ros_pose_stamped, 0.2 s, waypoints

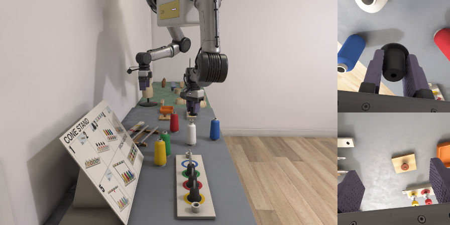R 110 -300 211, 0 0 -100, -57 -82 0, 94. L 17 115 155, 0 0 -100, 32 -95 0, 30. Base. Camera 659 1133 497, -43 -86 -29, -89 45 -1
right_pose: {position: {x: 0.1102, y: -0.2997, z: 0.2112}, orientation: {x: -0.955, y: 0.296, z: 0.001, w: 0.000}}
right_gripper: {position: 0.0940}
left_pose: {position: {x: 0.0166, y: 0.1154, z: 0.1548}, orientation: {x: 0.986, y: 0.164, z: 0.000, w: 0.001}}
left_gripper: {position: 0.0296}
base: {forward: 0.0000, left: 0.0000, turn_left: 0.000}

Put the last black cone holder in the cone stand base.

right_pose: {position: {x: 0.1103, y: -0.2998, z: 0.2113}, orientation: {x: -0.955, y: 0.295, z: 0.001, w: -0.001}}
left_pose: {position: {x: 0.0486, y: 0.1556, z: 0.1678}, orientation: {x: 0.991, y: 0.134, z: 0.000, w: 0.001}}
left_gripper: {position: 0.0217}
